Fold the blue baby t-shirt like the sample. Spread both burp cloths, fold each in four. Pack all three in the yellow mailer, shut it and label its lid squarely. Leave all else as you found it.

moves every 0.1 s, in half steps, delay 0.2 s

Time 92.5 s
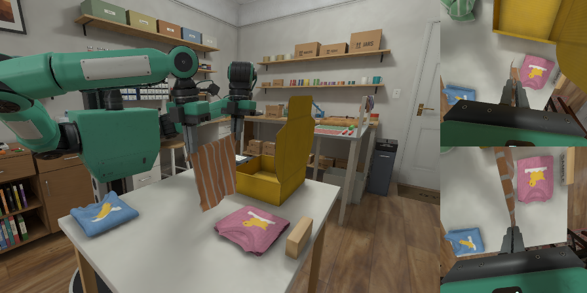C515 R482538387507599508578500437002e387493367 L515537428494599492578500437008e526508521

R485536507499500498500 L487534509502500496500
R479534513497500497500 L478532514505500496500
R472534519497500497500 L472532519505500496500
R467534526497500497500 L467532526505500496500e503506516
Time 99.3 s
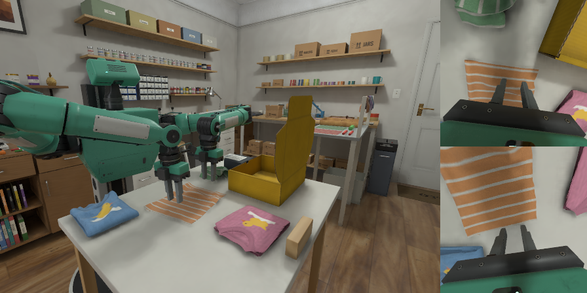C515 R465584408505600499585496447030e387504360 L491583451501600499585499447031e531525535

R519508489 L516508491
R510514494 L510514494
R508520493 L507520496
R506522495 L506522498
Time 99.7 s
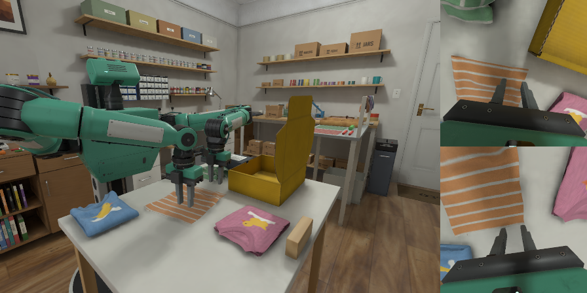C515 R473585404499600500587501451030e393508362 L498584447499600500587501450031e531526534

R503518495 L504518499
R500510497 L502512499
R500504500
R498500501
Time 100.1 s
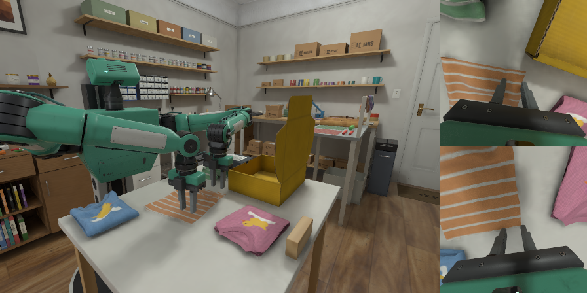C515 R475590403500600500587500451030e395510362 L500589446500600500587500450031e531528534

hold
hold
R496504501 L500504500
R491510502 L501510502
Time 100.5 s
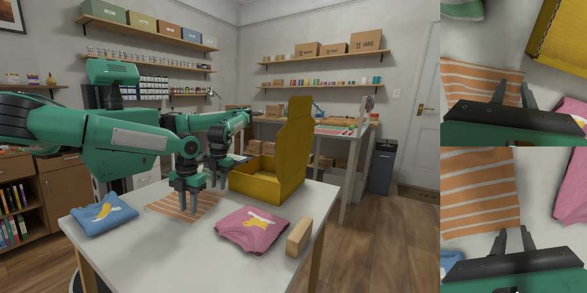C515 R475591403500600500587500451030e395511362 L500589446500600500587500450031e531529534

R490518504 L504516502
R490520504 L504518502
R491518502 L503518500
R494516502 L501516502
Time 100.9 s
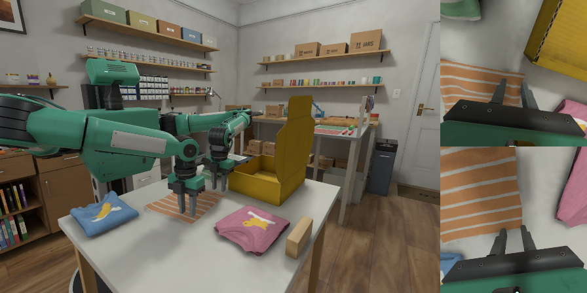C515 R474593404500600500587500451030e395512362 L500592446500600500587500450031e531530534

R496516501 L500514500
R496516501 L497514500
R497512500 L497510500
R497508500 L497508500
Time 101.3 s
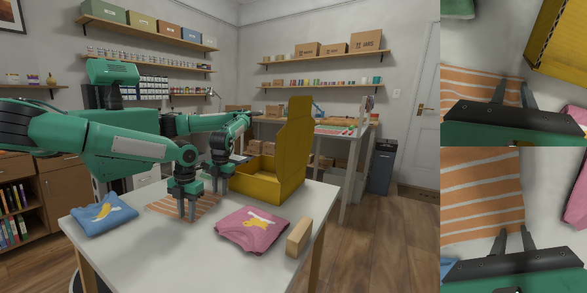C515 R473598404500600500587500451030e395514362 L501596447500600500587500450031e531532534

R497504500 L498504501499498498497
hold
hold
hold
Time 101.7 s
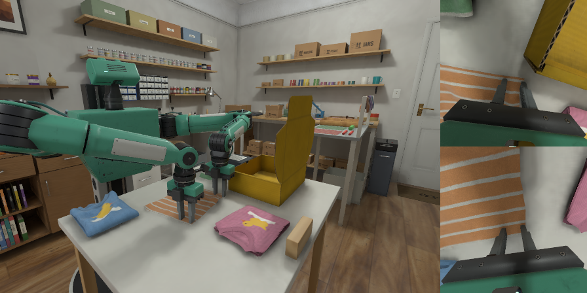C515 R473599404500600500587500451030e396515361 L501597447500600499587500451028e532533534

hold
hold
R497502500500500500490 L497502500502500499493
R497502500500500500490
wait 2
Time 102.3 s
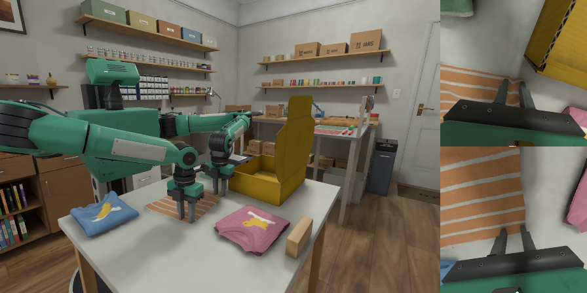C515 R473599404500600500587500451020e396515361 L501597446501600500587499451022e532533534

R497502500500500500494 L498502501500502500492
hold
hold
hold
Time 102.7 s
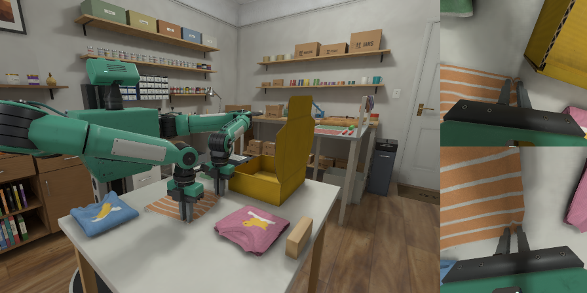C515 R473599404500600500587500451014e396515361 L501597447501600499587499450014e532533534

R499502498499500498494 L498502501501500502494
hold
R497502500500500500500
hold
R497502500500500500495 L497502500500500500495
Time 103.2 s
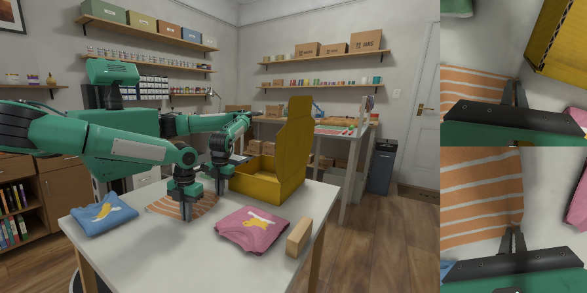C515 R473599404501600500587499451007e395515361 L501597447500600500587500450006e532533534

hold
hold
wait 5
R499498496 L500498497
R501496492 L503496495
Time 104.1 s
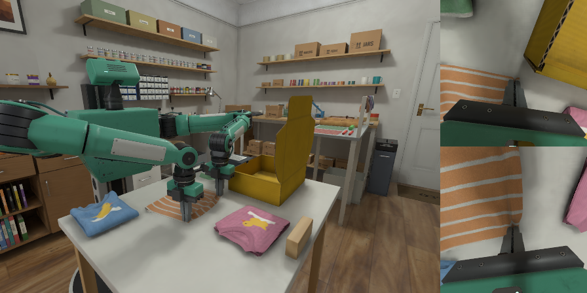C515 R473599404501600500587500451002e395515361 L501597447500600500587500450002e532533534

R504490486 L505492490
R503486485 L505488488
R503486485 L507486486e499486487
R503488485 L507486486e499488487
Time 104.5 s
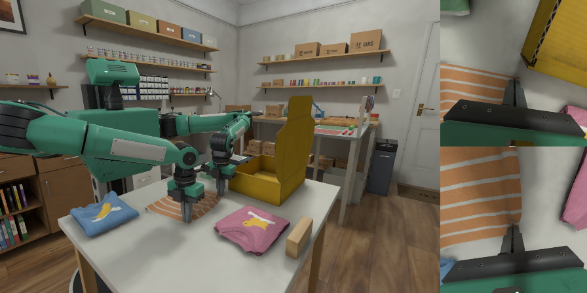C515 R474598402500600500587500451002e395515361 L502596445500600500587500450002e532533533

R503490482 L507490486
R503492482 L507494486
R500496482500502500500 L507496483
R500498482 L504496480499502498500
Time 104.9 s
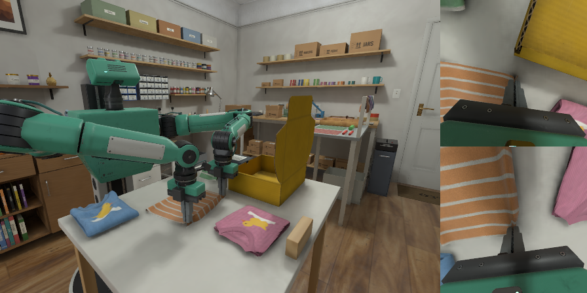C515 R475596398500600500587500451002e394514361 L504594442500600500587500450002e531531531

R499498477500504500500 L502496477
R497496476e496498498 L503496476500504500500
R497498476500504500500 L502498475
R497498476 L499498474500504500500
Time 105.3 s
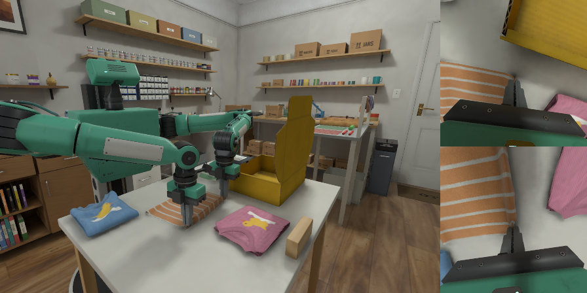C515 R475596394500600500586500449002e393515360 L506594438500600499586500449002e531531527

R495498476499504498500 L498498473
R493496477 L498498473499504498500
R493498480500504500500 L497498476
R491498481 L494498478500502500500
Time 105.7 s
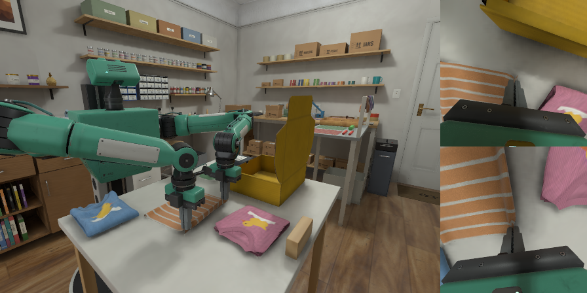C515 R475595389500600500585500447002e391514359 L506594432500600500585500447002e531531522

R490500482500504500500 L493500480502504499500
R487500482 L493500480
R487500482500504500500 L493500480500504500500
R487500482500504500500 L490502479498504501500
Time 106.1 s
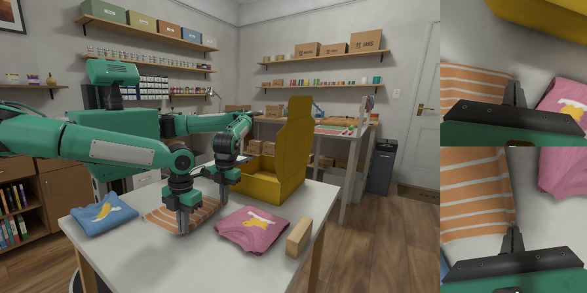C515 R474596385500600500583500445002e388515357 L505594427500600500583500445002e531531517

R487502482500504500500 L489502481500504500500
R486504483500504500500 L490502482499504498500e496498477
R487502485500504500500 L490502482499504498500e495494476
R488502486500504500500 L493502485500504500500e496498480
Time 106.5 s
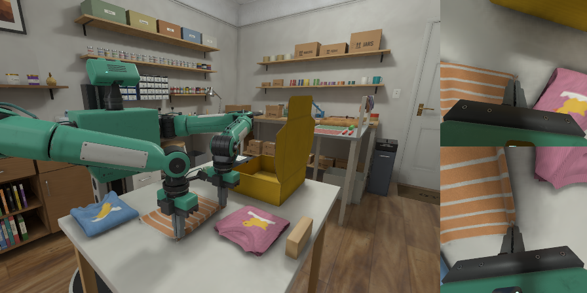C515 R471596381500600500582500442002e385515356 L504595423500600500582500443002e530531512

R490500488500504500500 L492500488500504500500e496502480
R492500491 L495500491e497504484
R495500497497502500500 L496500495500502500500e498506489
hold
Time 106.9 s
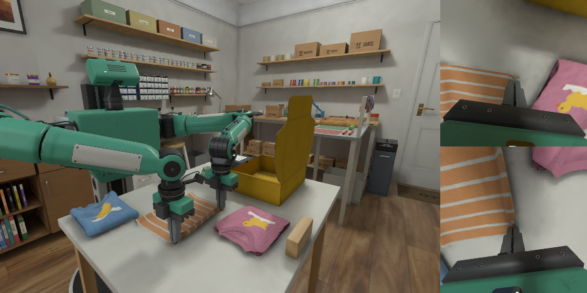C515 R469597378500600501580500440002e383516354 L502595420500600500580500440002e529530509

R498498501500500500500
hold
R498498501
hold
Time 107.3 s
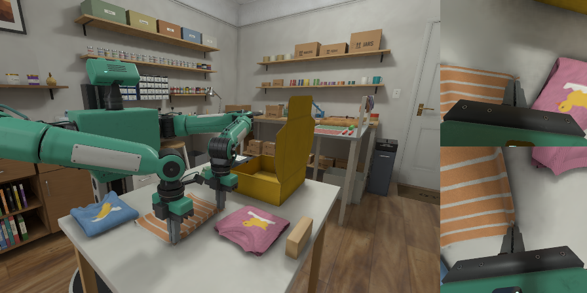C515 R469597378500600500580500440002e382515354 L502595419500600500580500440002e529531508

hold
hold
R498498501 L500498503
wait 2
R498498501
hold
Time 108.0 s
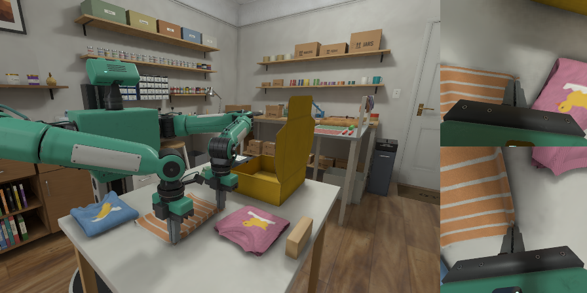C515 R469597378500600500580500440002e383515354 L502595419500600500580500440002e529531508

R497492503 L496490501
R494478505 L493478504
R490464506 L488464508
R488456508 L485456513
R487450509 L482450513
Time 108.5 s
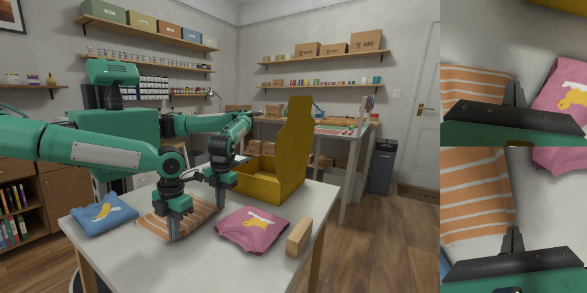C515 R469595378500600500580500440002e382515354 L502594420500600500580500440002e529530508

R485446510 L482446513
R485444510e488470505 L484444512
R485444510 L486442512
R484444512 L487442509e495470504
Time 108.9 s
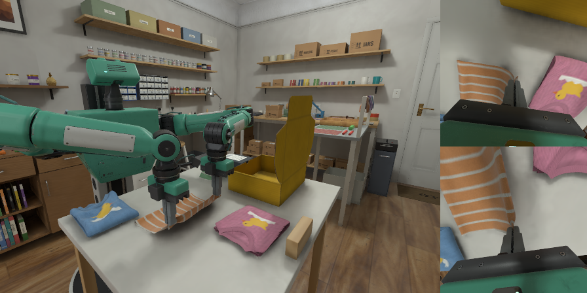C515 R466585380500600500580500440002e379510354 L498584422500600500580500440002e529526510

R482446513 L490444506
R482446513500506500500 L491446502500506500500
R479446513500516500500 L496446498500516500500
R475444514500522500500 L499444493500522500500
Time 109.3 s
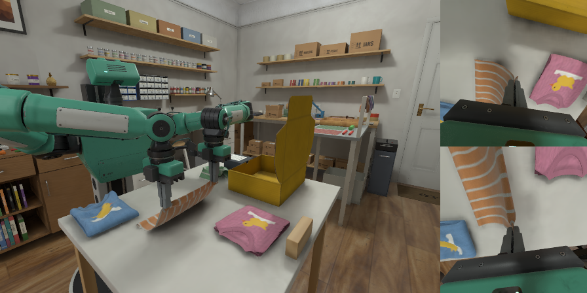C515 R463574382500600500580500440002e375503355 L496572424500600500580500440002e528520511

R472442516500524500500 L497440487500524500500
R468440515500526500500e474464509 L496438483500524500500e487474476
R465440515500526500500e471462512 L496440480500526500500e486472475
R465440515501524502500 L496442474500526500500
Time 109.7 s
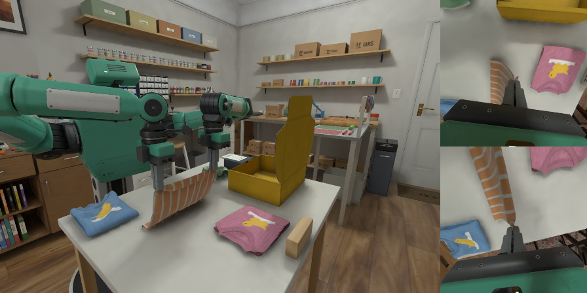C515 R458561385500600500569499428002e370497356 L495559422500600500569500428002e527516510

R465442515501524502500 L496444471499524498500
R465448512500526500500 L495450470499524498500
R464456510500526500500 L494454468500526500500
R468462509500524500500 L492462467500526500500
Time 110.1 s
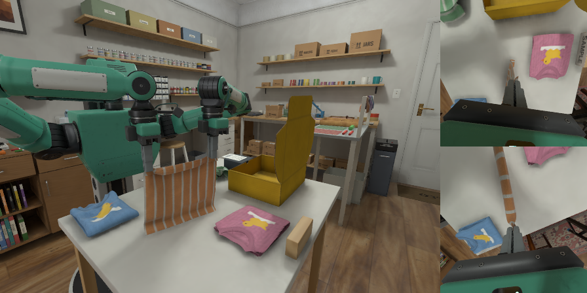C515 R452550388500600500557500418002e364490359 L495548417500600500557500418002e524510504

R474472504500524500500 L494472466499524498500
R476482500500526500500 L493482464499524498500
R477488498500526500500 L491490460500526500500e482494458
R479492494500526500500 L488494452500526500500
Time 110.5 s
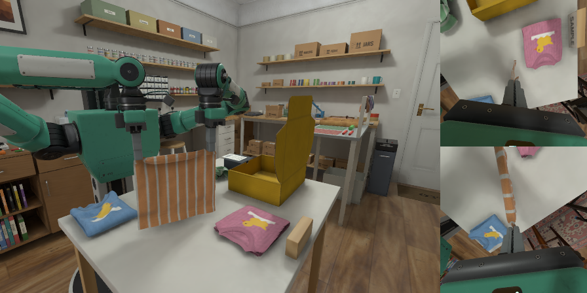C515 R445542389500600500538500408002e357485360 L494540409500600500538500408002e520507497

R477494491500526500500 L484492442499526498500
R475494490500526500500e476494503 L480494435499526498500
R477494488500526500500e474492504 L478494432500526500500
R477494488500528500500 L478496429497526500500
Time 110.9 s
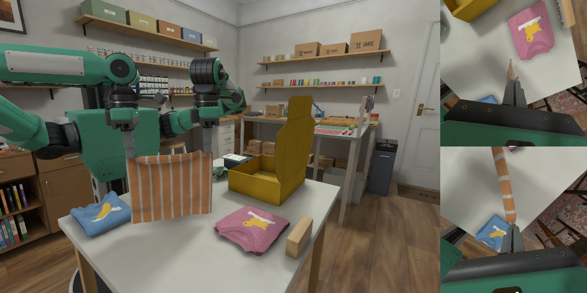C515 R440540387500600500520500402002e352484360 L491538398500600500520500402002e516506487

R477494488500528500500 L478496426497528500500
R477494486500526500500 L477496427499528498500
R480496486500526500500 L477496430499526498500e441498432
R480496489500526500500 L478496435497526500500e441498438
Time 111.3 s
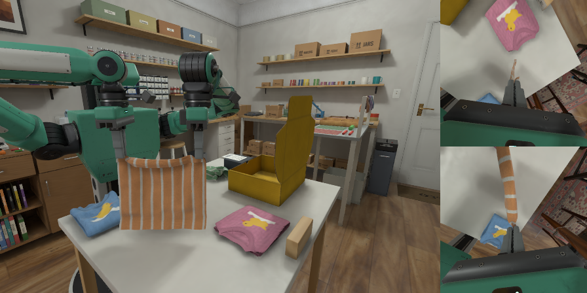C515 R436540385500600500502500400002e346482361 L487538384499600500503500400002e507507472

R482496492500526500500 L481494442497526500500e442502442
R486494493500526500500 L485496452499526498500e445504449
R490496495500526500500 L488496462499526498500
R493498498498522501500 L493496477497522500500
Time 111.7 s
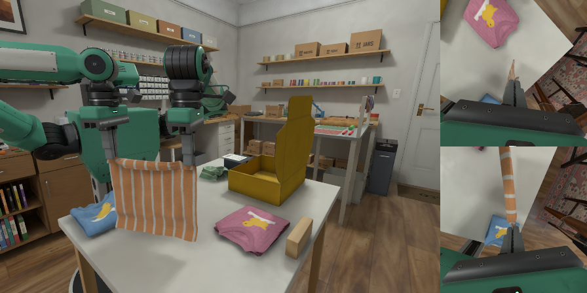C515 R431539381500600500481500402002e341482361 L482537368499600500481500402002e494507459

L496498493
hold
L501498504500500500500
hold
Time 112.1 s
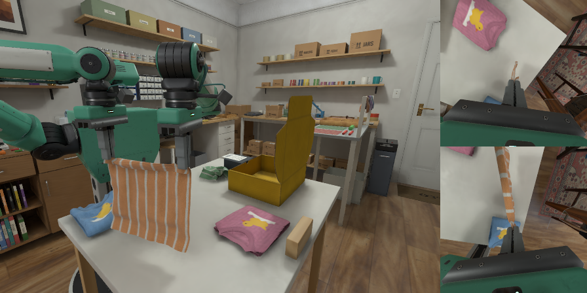C515 R430539380500600500469500405002e340481362 L481537364500600500469500405002e488507454

R498498501
hold
hold
hold
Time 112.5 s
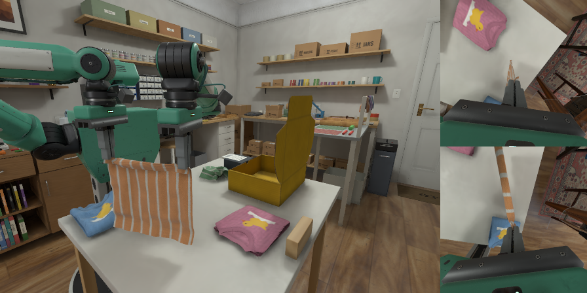C515 R430539380500600500469500405002e340481362 L481537364500600500469500405002e488507453

hold
hold
hold
hold
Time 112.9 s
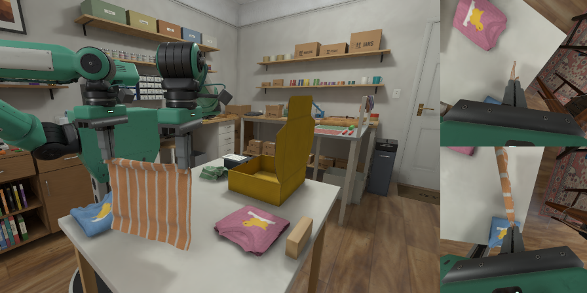C515 R430539380500600500469500405002e340481362 L481537364500600500469500405002e488507454

hold
hold
hold
hold
